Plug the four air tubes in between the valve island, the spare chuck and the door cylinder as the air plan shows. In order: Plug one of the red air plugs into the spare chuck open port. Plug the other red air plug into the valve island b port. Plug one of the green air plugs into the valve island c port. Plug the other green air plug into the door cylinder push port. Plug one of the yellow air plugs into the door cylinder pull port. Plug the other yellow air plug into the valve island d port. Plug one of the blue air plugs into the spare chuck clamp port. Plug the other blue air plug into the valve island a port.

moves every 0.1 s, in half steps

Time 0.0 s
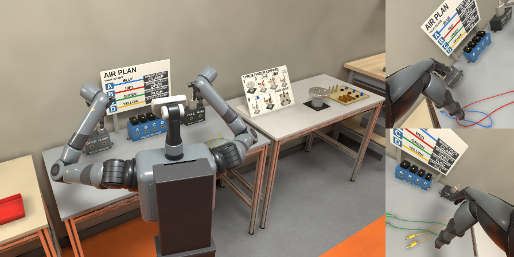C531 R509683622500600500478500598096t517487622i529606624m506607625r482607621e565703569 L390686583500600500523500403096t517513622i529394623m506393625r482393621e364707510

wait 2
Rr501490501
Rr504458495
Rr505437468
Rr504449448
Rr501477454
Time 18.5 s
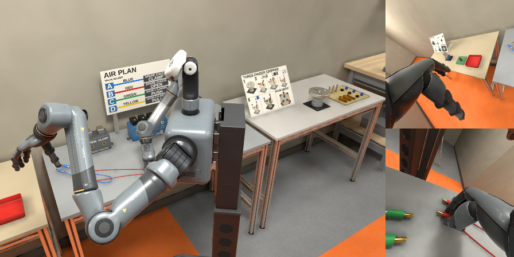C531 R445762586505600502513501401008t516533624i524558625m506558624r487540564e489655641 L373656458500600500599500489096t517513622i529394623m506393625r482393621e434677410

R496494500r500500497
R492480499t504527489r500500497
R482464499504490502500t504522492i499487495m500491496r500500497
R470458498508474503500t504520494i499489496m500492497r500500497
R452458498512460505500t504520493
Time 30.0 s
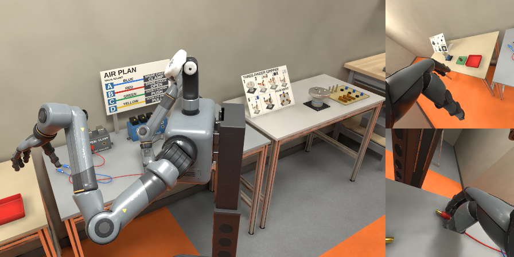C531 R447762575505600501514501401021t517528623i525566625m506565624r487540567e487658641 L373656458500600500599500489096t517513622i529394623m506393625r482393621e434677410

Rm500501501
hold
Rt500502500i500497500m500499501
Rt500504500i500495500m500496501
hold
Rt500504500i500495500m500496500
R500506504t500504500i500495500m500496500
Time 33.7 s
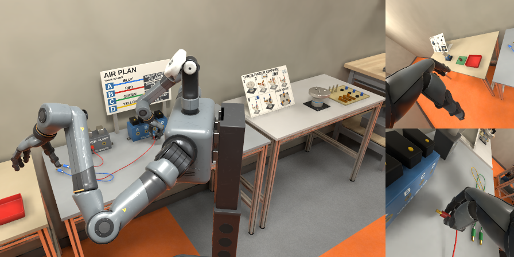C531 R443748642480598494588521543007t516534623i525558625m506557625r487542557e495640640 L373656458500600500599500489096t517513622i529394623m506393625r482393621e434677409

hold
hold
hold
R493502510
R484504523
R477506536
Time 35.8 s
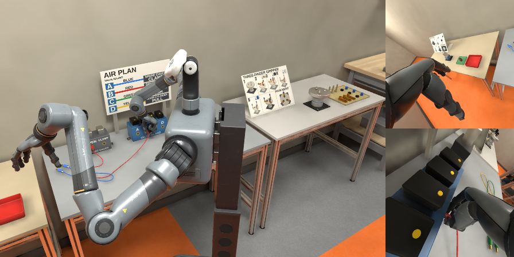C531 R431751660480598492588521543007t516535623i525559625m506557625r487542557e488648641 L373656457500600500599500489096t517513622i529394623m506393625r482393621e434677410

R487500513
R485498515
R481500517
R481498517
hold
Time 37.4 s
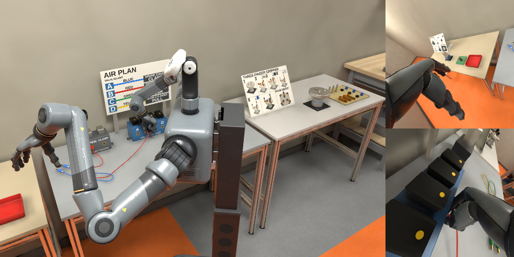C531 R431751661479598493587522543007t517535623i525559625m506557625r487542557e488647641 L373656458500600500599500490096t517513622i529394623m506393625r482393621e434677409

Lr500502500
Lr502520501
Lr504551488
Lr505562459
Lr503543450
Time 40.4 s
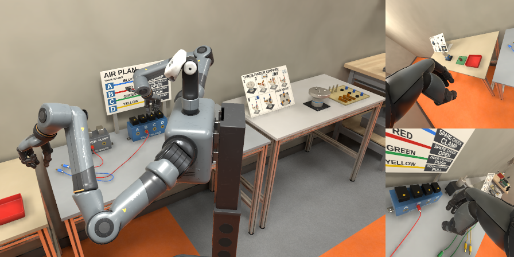C531 R443702637495600502547500588030t517523623i526570624m506570624r487540566e514624632 L373656458500600500599500489020t517471623i525435624m506435624r487460566e434677410

hold
R500502500500500500500
hold
R500500500 L500500500
B500500497
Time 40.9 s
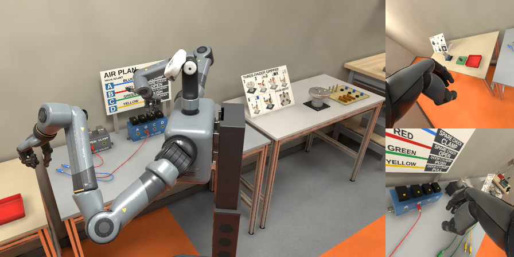C531 R443702637495600502547500588030t517523623i526570624m506570624r487540566e514624632 L373656458500600500599500489020t517471623i525435624m506435624r487460566e434677410

B500500493
B500500487
B500500481
B500500476
R502500502 L500500502 B500500471
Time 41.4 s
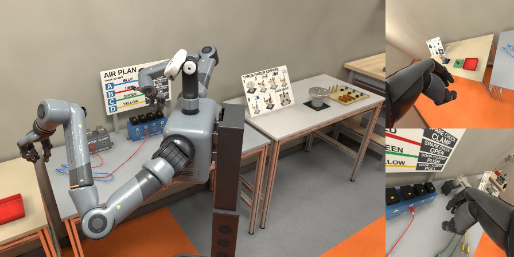C531 R450702641495600503552500585030t517523623i526570624m506570624r487540566e520624631 L370656466500600500599500483020t517471623i525435624m506435624r487460566e429677414

L500500502 B500500466
B500500462
R502500500 B500500457
B500500453
B500500448
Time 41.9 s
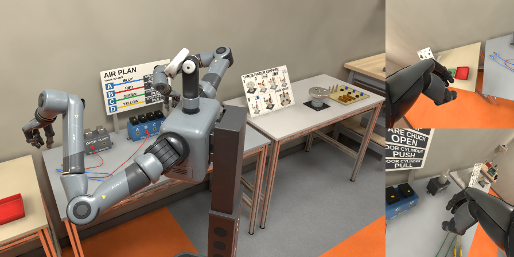C531 R472702649496600503565500576030t517523623i526570624m506570624r487540566e538623628 L365656489500600500595500468020t517471623i525435624m506435624r487460566e415677427

B500500445
R502500500 B500500440
L500500502 B500500436
B500500432
B500500429
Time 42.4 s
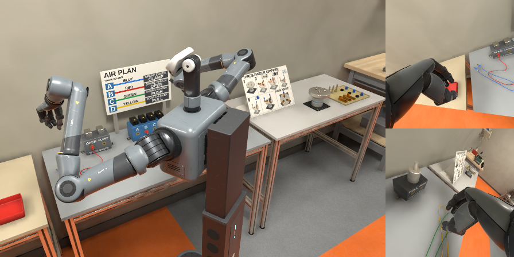C531 R505702654496600504581500559030t517523623i526570624m506570624r487540566e563623619 L363656523500600500585500447020t517471623i525435624m506435624r487460566e398677450

L502498500 B500500426
B500500423
R502500500 B500500421
B500500418
B500500416
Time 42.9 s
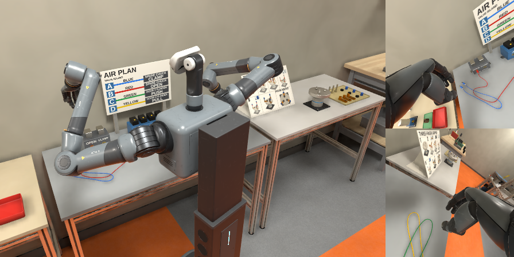C531 R546702649498600505594500533030t517523623i526570624m506570624r487540566e592623599 L373656565500600500566500425020t517471623i525435624m506435624r487460566e386677484

B500500415
B500500413
B500500412
L500500500 B500500411
B500500412
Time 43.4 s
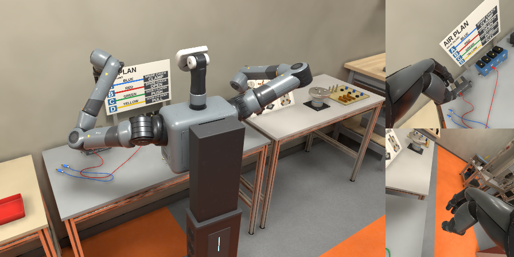C531 R588702631500600506600500502030t517523623i526570624m506570624r487540566e615623569 L397656606500600500539500408020t517471623i525435624m506435624r487460566e384677525

B500500411
B500500411
B500500412
B500500413
B500500414
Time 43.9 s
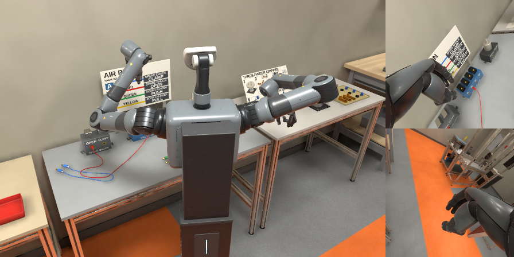C531 R622702600501600506595500470030t517523623i526570624m506570624r487540566e628623532 L434656637500600500507500400020t517471623i525435624m506435624r487460566e395677565

B500500415
B500500417
B500500420
B500500422
B500500425
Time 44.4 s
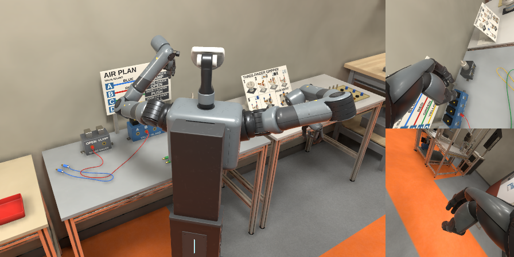C531 R643702562503600505582500443030t517523623i526570624m506570624r487540566e629623496 L474656654500600500477500403020t517471623i525435624m506435624r487460566e416677597

B500500428
B500500432
L498500498 B500500435
B500500439
B500500443
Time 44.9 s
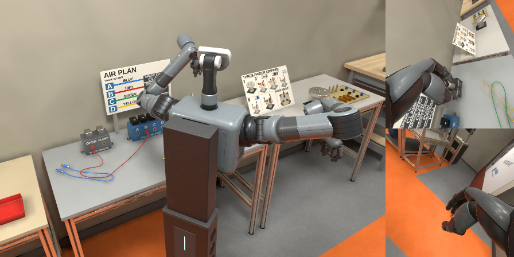C531 R652702529504600504566500425030t517523623i526570624m506570624r487540566e621623467 L510656658500600500454500411020t517471623i525435624m506435624r487460566e440677618

B500500447
R500498502 B500500451
B500500456
B500500461
L498500502 B500500466
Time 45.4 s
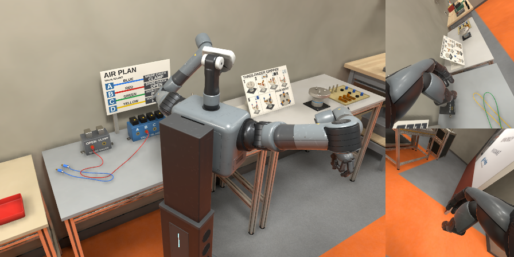C531 R653702505505600503552500415030t517523623i526570624m506570624r487540566e612623448 L534656656500600500440500420020t517471623i525435624m506435624r487460566e460677628

R498500502 B500500470
B500500475
L498500500 B500500480
B500500486
R500500502 L496500500 B500500492
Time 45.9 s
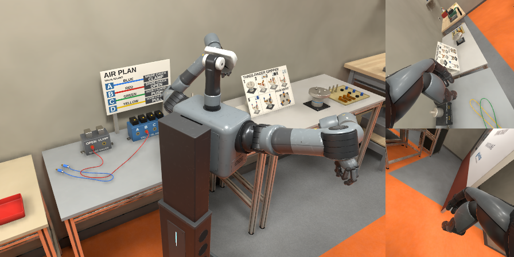C531 R652702494505600503545500411030t517523623i526570624m506570624r487540566e606623439 L545656654500600500434500425020t517471623i525435624m506435624r487460566e470677632

B500500497
hold
hold
hold
L500504502502500502500
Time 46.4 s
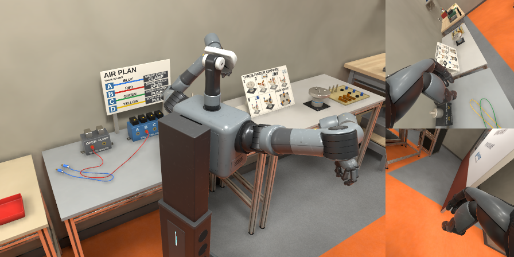C531 R652702494505600503545500411030t517523623i526570624m506570624r487540566e606624439 L545656654500600500434500425020t517471623i525435624m506435624r487460566e471677632

L500514506506500506500
L497524512511498511500
L497534516517498513500
L495544518521500518500
L491556519524502524500
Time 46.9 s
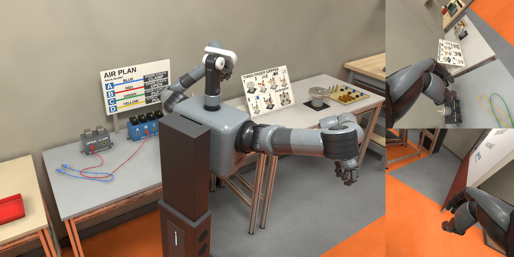C531 R652702494505600503545500411030t517523623i526570624m506570624r487540566e606624439 L544665658487598514434502425020t517472623i525435624m506435624r487460566e466677631

L488562521530504528500
L488566523534508531500
L492562521536510529500
L500554522539510521500
L517540519543510511500e471488492
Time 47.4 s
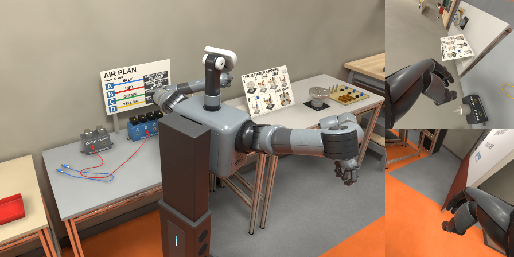C531 R652702494505600503545500411030t517523623i526570624m506570624r487540566e606624439 L542680665468582547427510432021t517472623i525435624m506435624r487460566e456676628

L531526516546514501500e474476496
L541518511545522493500e472470496
L548518500545530491500e472472494
L551528486543540493500e471466492
L548546471534552502500e465458489
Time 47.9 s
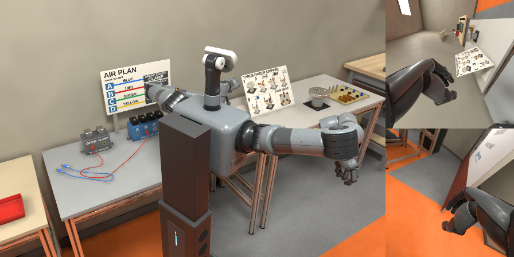C531 R652702494505600503545500411030t517523623i526570624m506570624r487540566e606623439 L554686666488557581413534464021t517472623i525435624m506435624r487460566e450668627

L537564465521560514500e459452485
L521578461510560523500e459444483
L503590460500558528500e465440483
L483598459494556534500e465440479
L461602457487554535500e466442473
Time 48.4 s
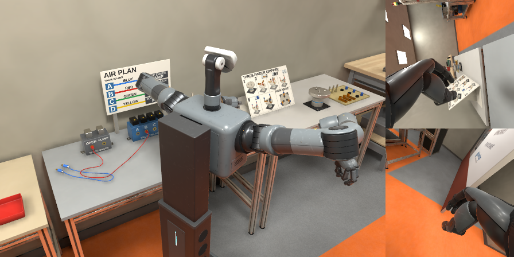C531 R652702494505600503545500411030t517523623i526570624m506570624r487540566e606624439 L556710654519555581402511516021t517472623i525435624m506435624r487460566e441655623

L441604452483550537500e470440474
L422602448479546539500
L406594445475542540500
L390588440471538540500
L380574439469534538500
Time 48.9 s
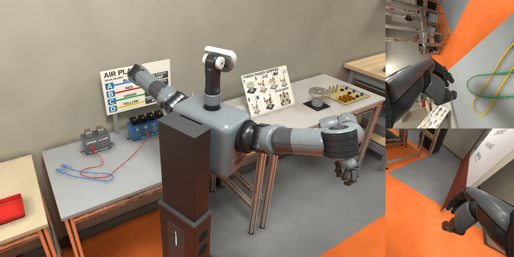C531 R652702494505600503545500411030t517523623i526570624m506570624r487540566e606623439 L531736637524578558417486553021t517472623i525435624m506435624r487460566e433641615

L374562439467528538500
L370550438467524536500
L374536441467520534500e488462467
L382522441468516530500e486470467
L390512446470512528500e490474471
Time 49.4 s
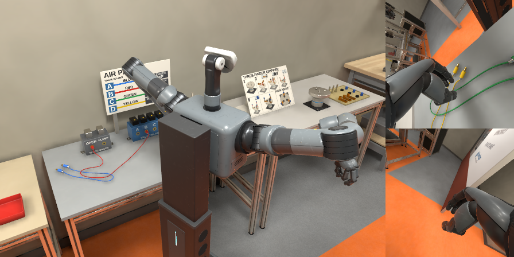C531 R652702494505600503545500411030t517523623i526570624m506570624r487540566e606624439 L497747620506595530434482573021t517472623i525435624m506435624r487460566e430630606

L400506448472510526500e494476475
L415500456474508522500
L433496463479504516500
L446494470483502513500
L460494477485502511500
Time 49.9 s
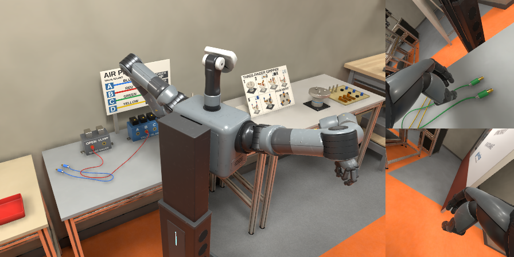C531 R652702494505600503545500411030t517523623i526570624m506570624r487540566e606624439 L477746608492599510441487580021t517472623i525435624m506435624r487460566e429624601

L475496486491502507500
L490498495496500504500
hold
hold
L500500500
hold
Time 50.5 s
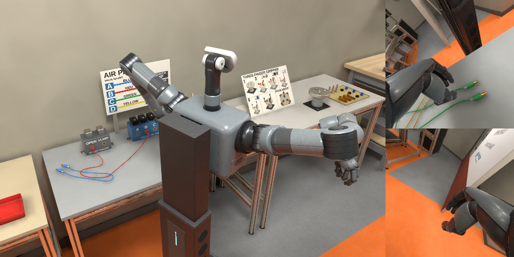C531 R652702494505600503545500411030t517523623i526570624m506570624r487540566e606624439 L475746607489599507442488580021t517472623i525435624m506435624r487460566e429623600

L496502498
L489508491496500498500
L483516487492500495500
L477524484490502493500
L475532484488502493500
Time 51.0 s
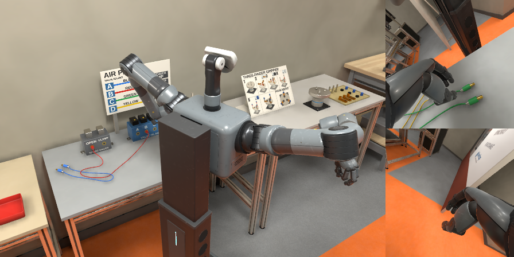C531 R652702494505600503545500411030t517523623i526570624m506570624r487540566e606624439 L471749604492600503442493581021t517472623i525435624m506435624r487460566e429625601

L479536486490500493500
L485540491494500496500
L488540493
L492534493
L496528496
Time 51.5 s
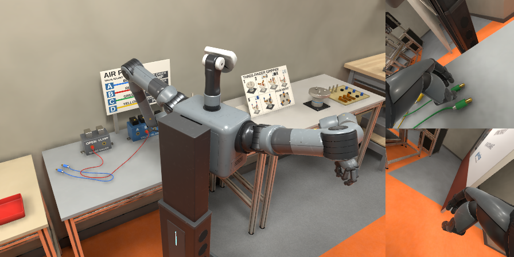C531 R652702494505600503545500411030t517523623i526570624m506570624r487540566e606624439 L468759601496600497442500581021t517472623i525435624m506435624r487460566e429632606

L500522498
L500516500
L500510500
hold
hold
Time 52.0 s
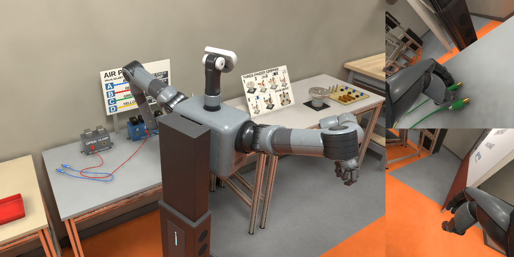C531 R652702494505600503545500411030t517523623i526570624m506570624r487540566e606624439 L468762600496600497442500582020t517472623i525435624m506435624r487460566e429635608

Lm500499501
Lt500500501i500499501
Lt500496501i500503501m500504501
L498506502t500496500i500504500
L498506502t500494500i499506500m500505500
Lt500493500i499507500m500505500
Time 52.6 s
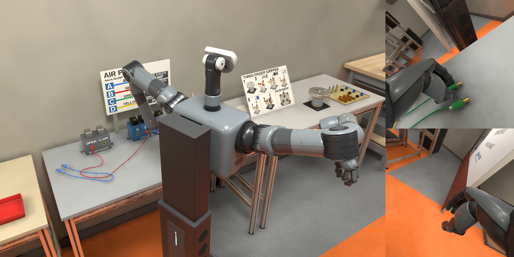C531 R652702494505600503545500411030t517523623i526570624m506570624r487540566e606624439 L467762600496600498442499582014t517470624i525440625m506440625r487460566e429635608

Li499506500m500505500
Lt500496499i500502499m500501500
Lt501487496i500506498m500504498r500500499
Lt502477491i499510496m500508495r500500497
Lt503471488i499513495m500512494
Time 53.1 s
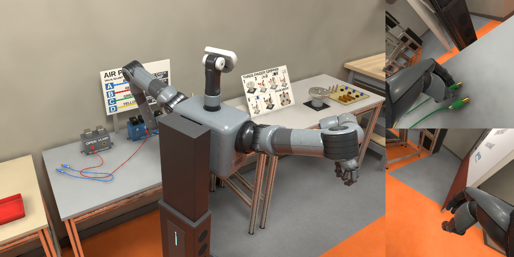C531 R652702494505600503545500411030t517523623i526570624m506570624r487540566e606624439 L467762600495600498442499582009t517467624i524442625m506442624r487460565e429634608

Lr500500497
L500498502i499514494m500512494r500500497
L500484504
L499466508498508500500t503476491i499513495m500511495r500500497
L499454516500522500500t503481493i499510496m500509496
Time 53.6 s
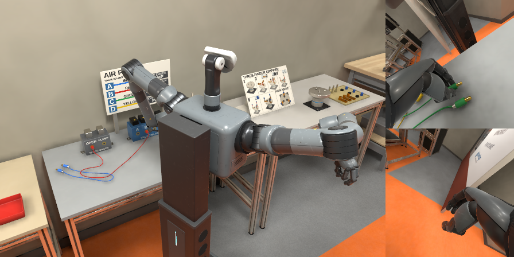C531 R652702494505600503545500411030t517523623i526570624m506570624r487540566e606624439 L467757602496600497446500584008t516467624i524442625m506442624r487460560e429632607

L496452528500536500500t503479493i499511496m500510496r500499497
L493454540500548500500t503476491i499512495m500511495
L490460549500556500500t504474490i499513495m500512494r500499498
L490468553500558500500t504473489i499514495r500499498
L488476555500560502500
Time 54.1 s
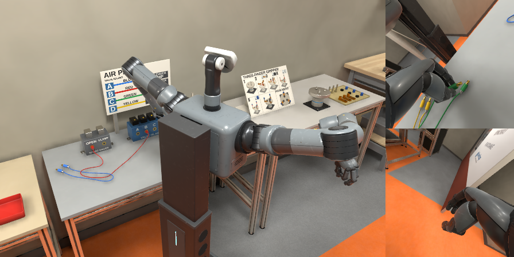C531 R652702494505600503545500411030t517523623i526570624m506570624r487540566e606624439 L465747614496600500489500599008t516467624i524442625m506442624r487458557e430629606

L488482557502562502500m500512494r500499499
L488486557502560502500
L486490559500560502500
L483496561500562502500
L481500561502562500500
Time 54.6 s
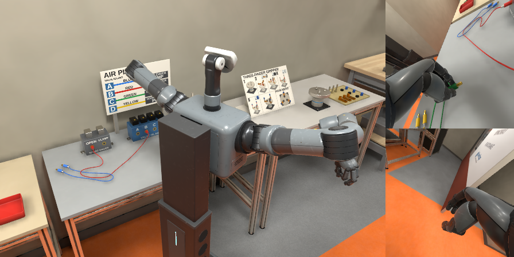C531 R652702494505600503545500411030t517523623i526570624m506570624r487540566e606624439 L460744630496600502544500590008t516467624i524442625m506442624r486457556e432634611

L481504561502558500500
L481508561502556502500
L482512557502552502500
L482514549502544500500
L483516537502530500500
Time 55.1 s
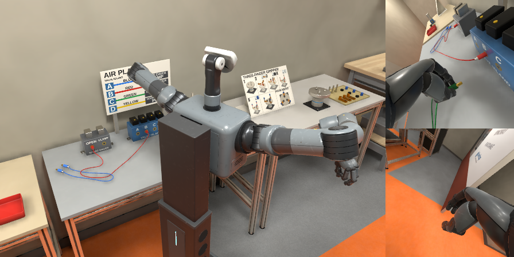C531 R652702494505600503545500411030t517523623i526570624m506570624r487540566e606624439 L455746645497600504579500561008t516467624i524442625m506442624r486457556e433639614

L486516527502518500500
L491512515500510500500t504476491i499513495m500511495
L498506506t503480493i499511496m500509496
hold
L500500500502500500500
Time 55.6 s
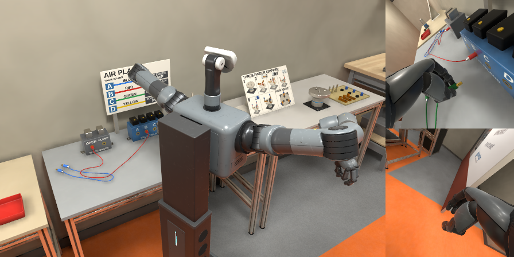C531 R652702494505600503545500411030t517523623i526570624m506570624r487540566e606624439 L454748648498600504583500556009t517467624i524442625m506442624r486457556e434640616

hold
hold
hold
L493500512
L482502523
L471506534
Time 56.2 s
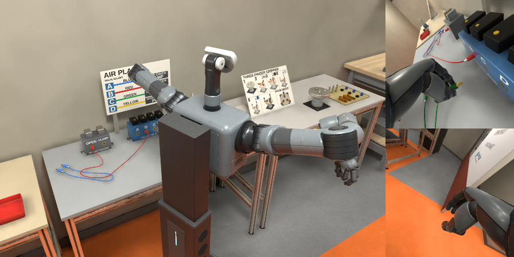C531 R652702494505600503545500411030t517523623i526570624m506570624r487540566e606624439 L452749650498600505583500556009t517467624i524442625m506442624r486457556e434641616

L463510543
L458510547498502500500
L463508543t504479493
L471504534t504480493
L480502527
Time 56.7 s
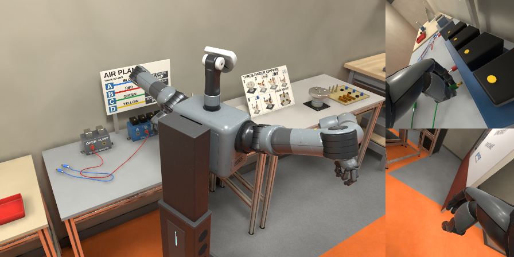C531 R652702494505600503545500411030t517523623i526570624m506570624r487540566e606624439 L442751661498600503583500555009t517467624i524442625m506442624r486457556e435644617

L489500519t503480493
L491500515
L493500514
L493500514
L493498516t503477492i499512495m500510496
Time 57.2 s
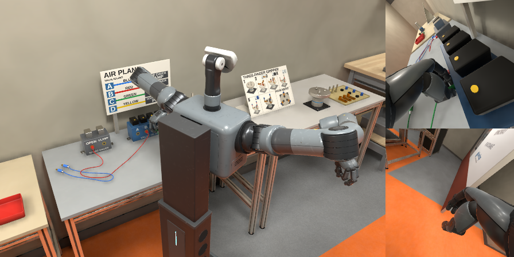C531 R652702494505600503545500411030t517523623i526570624m506570624r487540566e606624439 L440751665498600503583500555009t517467624i524442625m506442624r486457556e436646618

L493498518t504475491i499513495m500511495
L495498514t504473489i499515494m500512494
L495498512t505473489
hold
L497498512
hold
L497498514
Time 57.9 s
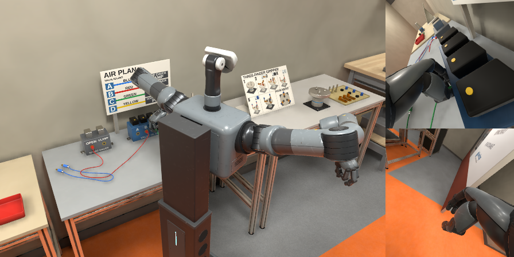C531 R652702493505600503545500411030t517523623i526570624m506570624r487540566e606624439 L440751666498600502583501555008t516467624i524442625m506442624r486457556e436647619

L497500516
L497500520
L494500524
L494498526
L496496526t504473489i499514494
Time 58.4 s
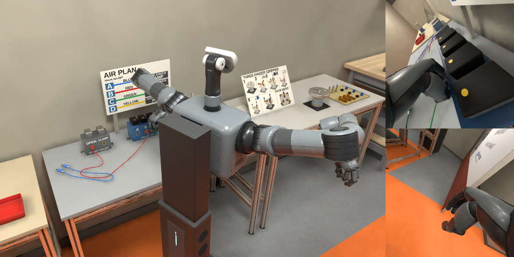C531 R652702493505600503545501411030t517523623i526570624m506570624r487540566e606624439 L439751667497600502583501556008t516466624i525442625m506441625r486457556e436648619

R498498504 L497498520
L497500518
L497500510
L500498502
L500498496
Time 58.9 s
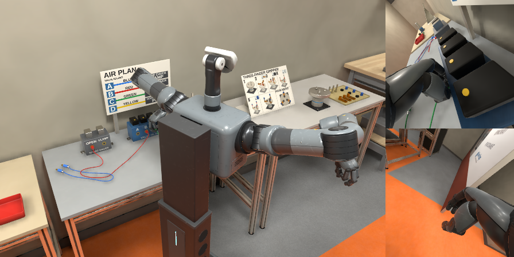C531 R652702493505600503545500411030t517523623i526570624m506570624r487540566e606624439 L439751667497600503583501556008t516466624i525441625m506441624r486457556e436647619

L502498494
R502500502 L502498494
R502502500 L502498494
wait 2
L502498496t502479492i499511496m500509496
L502498498t500493498i500504499m500503499
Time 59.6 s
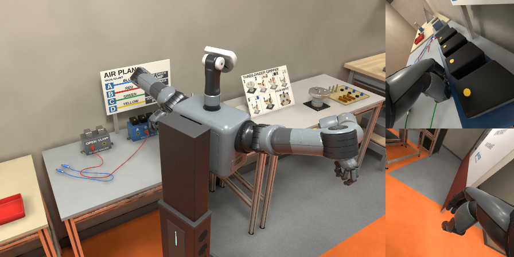C531 R652702494505600503545500411030t517523623i526570624m506570624r487540566e606624439 L439751667498600503583500555008t517466624i525441625m506441624r486457556e436646619

L502498500t500501500i500499500m500499500
L500500500t500501500i500499500m500499500
L500500500t500501500i500498500m500498500
L500498500t500502500i500498500m500498500
L505486492t500505500i501494500m500494500r500501502
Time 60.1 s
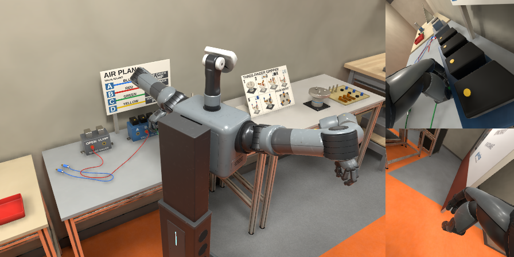C531 R652702494505600503545500411030t517523623i526570624m506570624r487540566e606624439 L439751667498600503583500555014t517469624i525439625m506439625r486457556e436646619

L511472483500498500500m500495500r500501505
L520462467500490498500t500502500m500497500r500503506
L530458452500478498500i500499500r500502506
L539460439498462500500r500501505
L545468433498450500500r500500504
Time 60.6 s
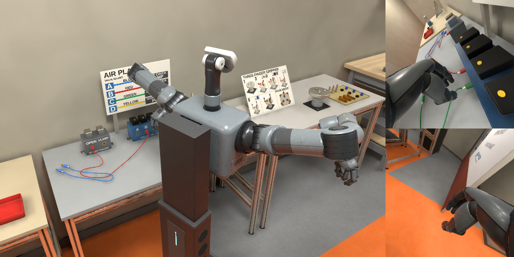C531 R652702494505600503545500411030t517523623i526570624m506570624r487540566e606624439 L446742657498600504573499568022t517472624i525434625m506434625r487460564e433639614

L545478433498442500500
L545488433496438500500
L545494433496436500500
L543500435498436500500
L539506437498438498500
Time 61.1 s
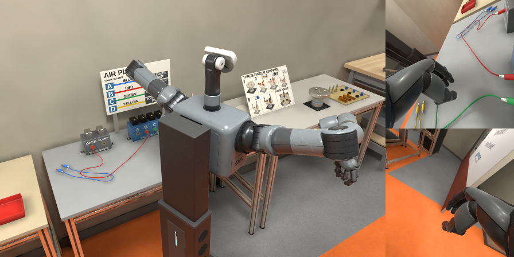C531 R652702494505600503545500411030t517523623i526570624m506570624r487540566e606624439 L458739639495600502527499596022t517472624i525434625m506434625r487460566e432634611

L539510439498438498500
L536514441498436500500
L532518444498436500500
L528524446498438498500
L522530451498442498500
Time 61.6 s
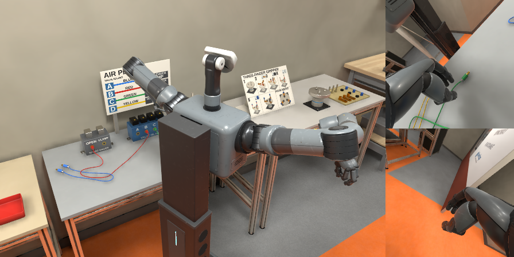C531 R652702494505600503545500411030t517523623i526570624m506570624r487540566e606624439 L467743623495600499471499596022t517472624i525434625m506434625r487460566e430629607

L515532459498448498500
L508532471500458498500
L499532480500472500500
L495528486500486500500
L496516494
